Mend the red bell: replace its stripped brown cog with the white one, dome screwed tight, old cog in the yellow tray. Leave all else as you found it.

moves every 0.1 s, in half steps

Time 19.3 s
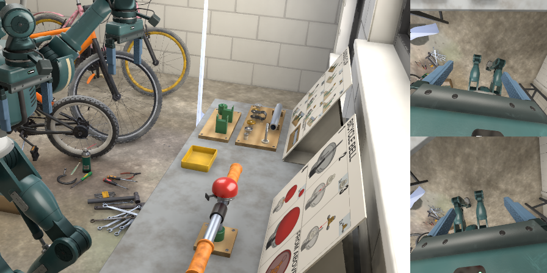C526 R410612489500600500455500411110e343570456 L450604569500600501455500410110e432564640

hold
B503500501
B510499504
B521497508
B532496512
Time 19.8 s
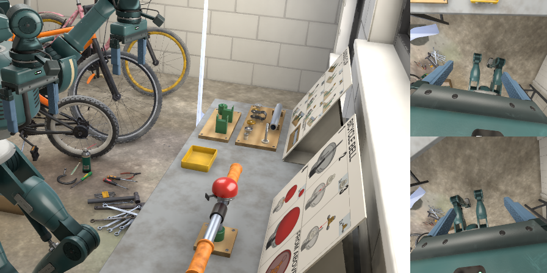C526 R416612487500600500456500410110e348570454 L455604567500600500457500410110e435564639

B542496516
B550495519
B557494522
B563493524
B567494525
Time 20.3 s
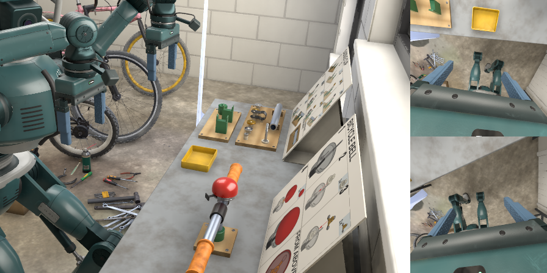C526 R447612477500600500463500407110e380570440 L480604560500600501464500407110e453564631

B568494526
B568494526
B567493526
B564493524
B559494523
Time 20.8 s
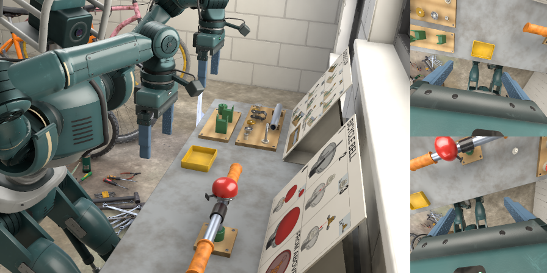C526 R487612468500600500472500404110e423570425 L511604554500600501473500404110e478564622

B553495520
B546495517
B536496514
B526497510
B515498506
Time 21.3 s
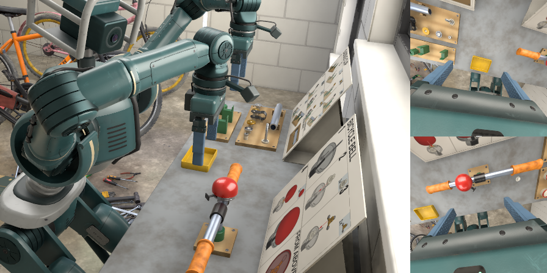C526 R509612465500600500477500403110e451570418 L529604553499600501478500402110e494564618

hold
hold
hold
hold
hold
